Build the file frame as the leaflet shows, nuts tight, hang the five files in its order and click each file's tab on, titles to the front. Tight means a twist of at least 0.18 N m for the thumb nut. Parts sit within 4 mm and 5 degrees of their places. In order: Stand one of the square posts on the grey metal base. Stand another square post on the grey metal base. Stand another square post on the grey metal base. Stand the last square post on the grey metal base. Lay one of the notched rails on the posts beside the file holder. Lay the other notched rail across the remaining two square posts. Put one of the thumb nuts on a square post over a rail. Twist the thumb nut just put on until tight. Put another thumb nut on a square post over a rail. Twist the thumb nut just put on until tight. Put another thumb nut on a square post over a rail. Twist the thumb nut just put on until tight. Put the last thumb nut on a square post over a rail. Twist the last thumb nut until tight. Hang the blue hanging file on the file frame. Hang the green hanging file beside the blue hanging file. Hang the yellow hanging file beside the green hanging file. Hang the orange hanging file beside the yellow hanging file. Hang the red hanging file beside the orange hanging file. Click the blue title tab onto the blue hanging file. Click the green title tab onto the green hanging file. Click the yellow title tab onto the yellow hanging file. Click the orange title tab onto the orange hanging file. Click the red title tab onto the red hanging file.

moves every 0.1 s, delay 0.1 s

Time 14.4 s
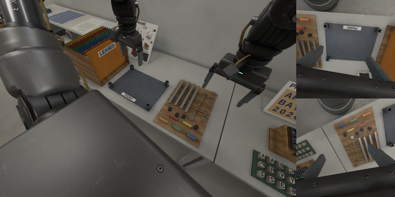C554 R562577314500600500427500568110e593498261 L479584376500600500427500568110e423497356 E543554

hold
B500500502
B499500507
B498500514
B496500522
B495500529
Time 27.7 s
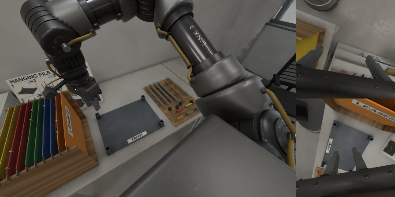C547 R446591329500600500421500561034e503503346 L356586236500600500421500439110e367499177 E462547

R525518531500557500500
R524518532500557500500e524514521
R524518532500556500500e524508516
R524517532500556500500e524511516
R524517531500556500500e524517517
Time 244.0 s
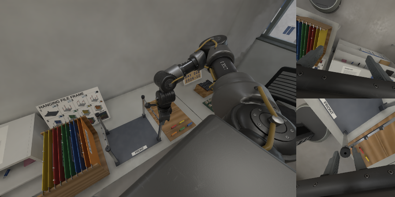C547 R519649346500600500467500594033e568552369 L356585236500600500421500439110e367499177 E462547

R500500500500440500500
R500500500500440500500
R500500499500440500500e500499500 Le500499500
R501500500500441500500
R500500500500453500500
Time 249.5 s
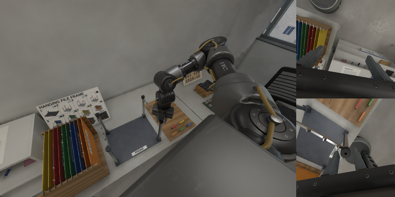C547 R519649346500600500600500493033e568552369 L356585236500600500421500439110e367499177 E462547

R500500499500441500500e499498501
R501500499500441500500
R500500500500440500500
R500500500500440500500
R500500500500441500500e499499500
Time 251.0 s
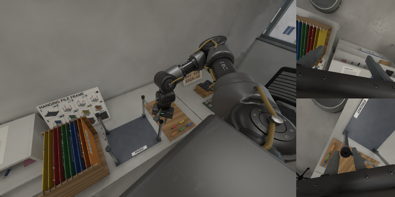C547 R519650346500600500400500510033e567552369 L356585236500600500421500439110e367499177 E462547

hold
R500499500500498500500
hold
R500500500500500500500
R500500500500512500481
R500500500500534500500
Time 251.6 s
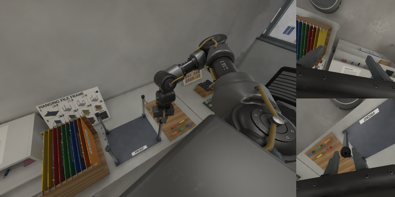C547 R519649346500600500401500488033e567551369 L356584236500600500421500439110e367499177 E462547

R500500500500552500500
R500500500500559500500e500500500
R500500500500560500500
R500500500500559500500
R500500500500560500500e500499500
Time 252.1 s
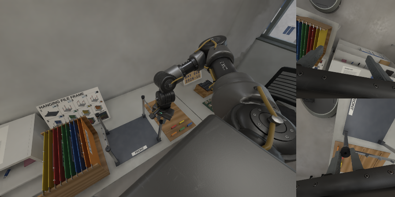C547 R519650346500600500429500571024e567553369 L356585236500600500421500439110e367499177 E462547

R500500500500560500500
R500500500500559500500
R500500500501559500500
R500500500501559500500e500500501
R500500500501560500500
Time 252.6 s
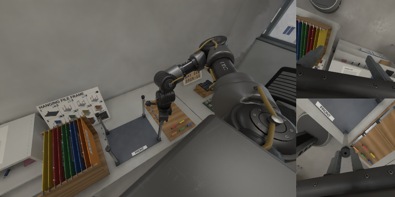C547 R519650346500600500526500597024e568552369 L356585236500600500421500439110e367499177 E462547

R500500500501559500500
R500500500501559500500e500499501
R500500501501560500500
R500500501500559500500
R500500500500559500500e500500500
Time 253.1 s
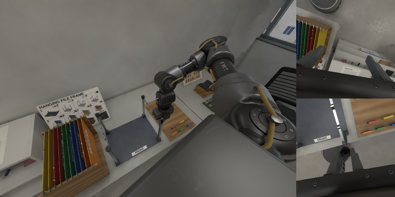C547 R519650346500600500596500527024e568553369 L356585236500600500421500439110e367499177 E462547

R500500500500560500500
R500500500500559500500
R500500500500560499500
R500500500500559499500e497499501
R500500500500560500500
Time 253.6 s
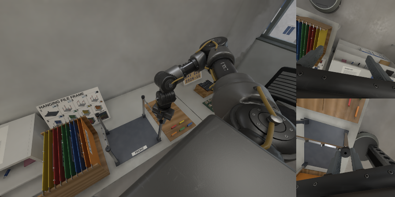C547 R519650346500600500572500431024e568553369 L356585236500600500421500439110e367499177 E462547

R501500500500560500500
R501500500500560500500e500498500
R501500500500559500500
R500500500500559499500
R500500500500560499500
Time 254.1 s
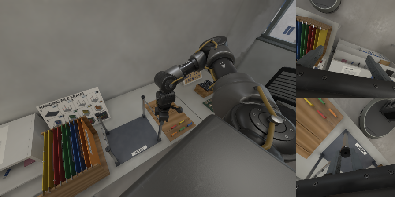C547 R519650346500600500476500403024e568553369 L356585236500600500421500439110e367499177 E462547

R500500500500559500500e499499500
R500500500500547500500
R500500500500525500500
R500500499500508500500
hold
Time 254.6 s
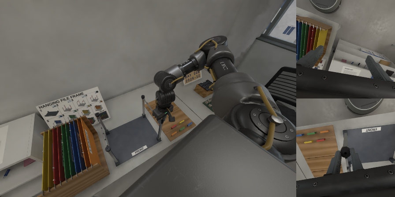C547 R519649346500600500417500444024e568552369 L356585236500600500421500439110e367499177 E462547

hold
R500500500500477500515
R501500500500454500509
R501500500500441500500
R500500500500441500500e499499500
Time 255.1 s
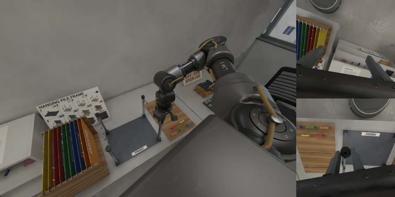C547 R519650346500600500446500416034e568553369 L356585236500600500421500439110e367499177 E462547

R500500500500440500500
R499500500500441500500
R500500500500441500500e499498500
R500499500500440500500
R500499500500440500500
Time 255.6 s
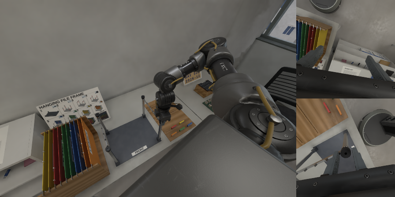C547 R519649346500600500554500416033e567552369 L356585236500600500421500439110e367499177 E462547

R500500500500440500500
R501501500500441500500e501500500
R501500500500441500500
R500500500500440500500
R500500500500440500500e500499500
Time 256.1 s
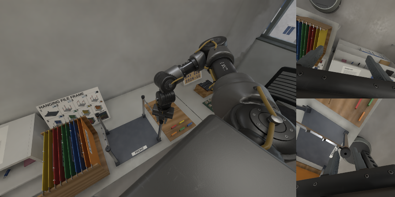C547 R519650346500600500600500504033e568553369 L356585236500600500421500439110e367499177 E462547

R500500500500441500500
R500499500500440500500
R500500500499440500500e501498501
R500500500499440500500
R500500500500441500500
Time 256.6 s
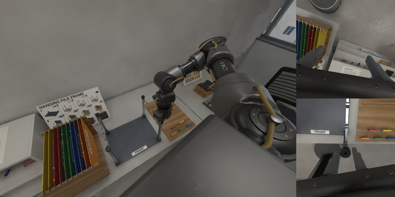C547 R519650346500600500556500583033e567552369 L356585236500600500421500439110e367499177 E462547

R500500499500441500500
R500500500500441500500e500499501
R500500500500441500500
R500500500500441501500
R500500500499441500500e501498500 Le500501500
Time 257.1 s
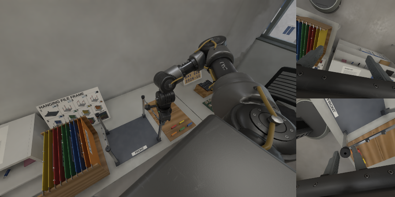C547 R519650346500600500457500590033e568553369 L356585236500600500421500439110e367499177 E462547

R500500500500441500500
R500499500500441500500
R500500500500440500500e500498501
R500500500500444500500
R500500500500464500500
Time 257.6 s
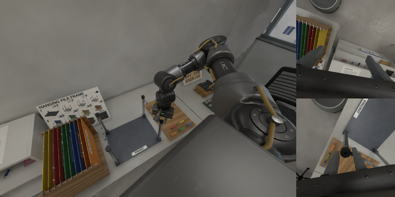C547 R519650346500600500400500509033e567552369 L356585236500600500421500439110e367499177 E462547

R500500500500485500500
R500500500
hold
hold
R500500500500523500481
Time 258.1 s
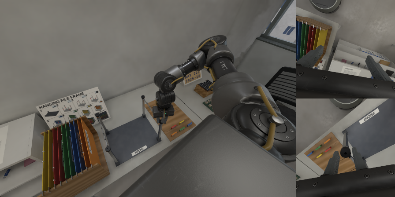C547 R519650346500600500401500487033e567552369 L356585236500600500421500439110e367499177 E462547

R500500500500546500500
R501500500500559500500e500499500
R500500500500559500500
R500500500500560500500
R500500500500560500500
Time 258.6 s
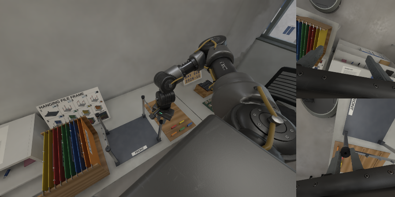C547 R519650346500600500429500571024e567552369 L356585236500600500421500439110e367499177 E462547

R500500500500560500500e501499501
R500500500500560500500
R500500500500559500500
R500500500500560500500
R500500500500560500500e501500500
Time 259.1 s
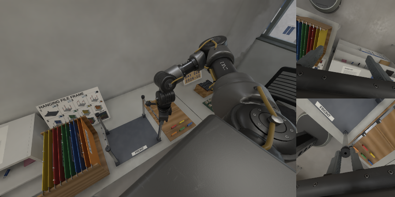C547 R519650346500600500526500597024e568553369 L356585236500600500421500439110e367499177 E462547

R500500500501560500500
R500500500501559500500
R500500500501559500500e500499501
R500500500500559500500
R500500500500560500500
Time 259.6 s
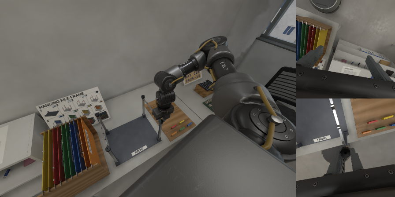C547 R519650346500600499599500516024e568553369 L356585236500600500421500439110e367499177 E462547

R500500500501560500500e499499501
R500500500501560500500
R500500500500559500500
R500500500500559500500
R500500500500560500500e499499500
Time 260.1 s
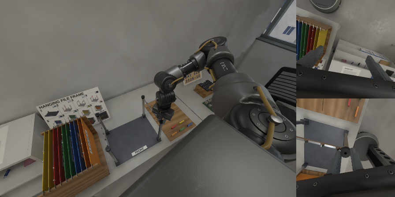C547 R519650346500600500571500430024e568553369 L356585236500600500421500439110e367499177 E462547

R500500500500560500500
R500500500500559500500
R500500500500559500500
R501500500501559500500e499500500
R501500500501560500500
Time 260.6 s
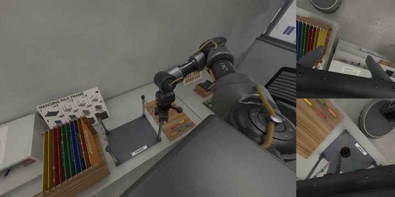C547 R519650346500600500466500406024e568553369 L356585236500600500421500439110e367499177 E462547

R500500500500560500500
R500500500500556500500e499499500
R500500500500536500500
R500500500500515500500
R500500500500503500500
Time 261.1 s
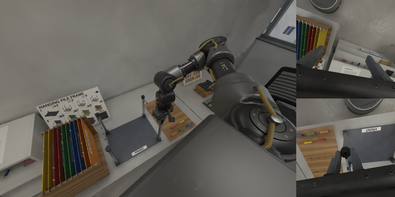C547 R519650346500600500417500445024e568553369 L356585236500600500421500439110e367499177 E462547

hold
hold
R501500500500477500514
R501500500500454500509
R500500500500441500500
R500500500500441500500e498497501
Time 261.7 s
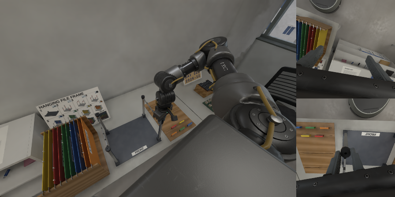C547 R519650346500600500445500417038e568553369 L356585236500600500421500439110e367499177 E462547

R500499500500440500500
R500499500500440500500
R500500500500440500500
R500500500500441500500e500499501
R500500500500441500500
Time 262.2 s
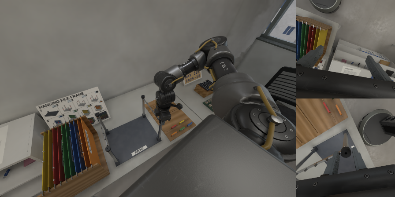C547 R519650346500600500545500411033e568553369 L356584236500600500421500439110e367499177 E462547

R500500500500441500500
R500500500500440500500e500500500
R500500500500441501500
R500500500500440501500e500498500 Le499500500
R501500499500440500500
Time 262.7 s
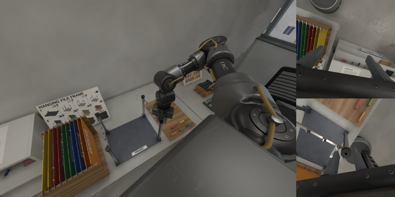C547 R519650346500600500600500503033e568552369 L356584236500600500421500439110e367499177 E462547

R500500500500440500500
R500500500500441500500
R500500500500441500500e500498501
R500500500500441500500
R500500500500441500500
